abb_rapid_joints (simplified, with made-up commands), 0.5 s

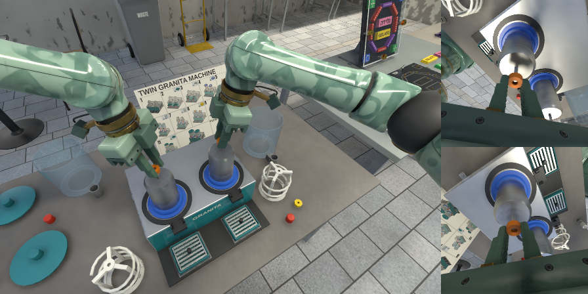R joints 88 16 -80 82 121 -103 -7, 507 -1 281, -6 24 -97, -97 -25 0, 21. L joints -51 142 47 116 132 -58 -31, 420 147 282, -7 -25 -97, 97 -25 0, 20. Torso joints 316. Base. Head 0 49. Camera 151 0 656, 66 0 -75, 0 -100 0
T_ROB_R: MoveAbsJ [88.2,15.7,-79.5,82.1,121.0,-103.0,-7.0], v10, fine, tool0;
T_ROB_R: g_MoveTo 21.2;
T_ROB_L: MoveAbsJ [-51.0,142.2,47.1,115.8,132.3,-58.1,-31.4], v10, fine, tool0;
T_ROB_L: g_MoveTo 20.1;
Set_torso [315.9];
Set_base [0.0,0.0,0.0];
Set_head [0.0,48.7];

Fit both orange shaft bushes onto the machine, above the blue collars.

T_ROB_R: MoveAbsJ [85.2,15.3,-79.8,81.1,117.6,-101.2,-9.5], v60, fine, tool0;
T_ROB_R: g_MoveTo 0.2;
T_ROB_L: MoveAbsJ [-54.4,143.0,45.8,115.2,128.3,-54.8,-31.7], v60, fine, tool0;
T_ROB_L: g_MoveTo 0.0;
Set_torso [314.8];
Set_base [0.1,0.0,0.0];
Set_head [-0.1,48.7];
